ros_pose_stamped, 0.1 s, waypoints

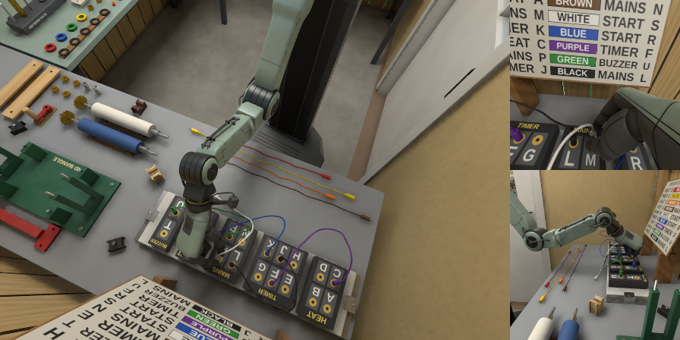R 767 137 104, 4 49 -87, 99 -13 -3, 0, tips 19 42 149, 22 69 151, 9 54 76, -14 52 67. Base. Camera 789 249 852, -36 -19 -91, -50 86 2
pose: {position: {x: 0.7667, y: 0.1374, z: 0.1036}, orientation: {x: -0.730, y: -0.634, z: -0.182, w: 0.178}}
gripper: {position: 0.0000}
thumb: {thumb_x: 0.0186, thumb_y: 0.0424, thumb_z: 0.1487}
index: {index_x: 0.0218, index_y: 0.0693, index_z: 0.1507}
middle: {middle_x: 0.0085, middle_y: 0.0537, middle_z: 0.0762}
ring: {ring_x: -0.0136, ring_y: 0.0517, ring_z: 0.0674}
base: {forward: 0.0000, left: 0.0000, turn_left: 0.000}

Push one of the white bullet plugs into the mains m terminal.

pose: {position: {x: 0.7666, y: 0.1372, z: 0.1019}, orientation: {x: -0.732, y: -0.635, z: -0.180, w: 0.171}}
gripper: {position: 0.0001}
thumb: {thumb_x: 0.0196, thumb_y: 0.0514, thumb_z: 0.1467}
index: {index_x: 0.0228, index_y: 0.0593, index_z: 0.1477}
middle: {middle_x: 0.0085, middle_y: 0.0547, middle_z: 0.0752}
ring: {ring_x: -0.0136, ring_y: 0.0513, ring_z: 0.0674}
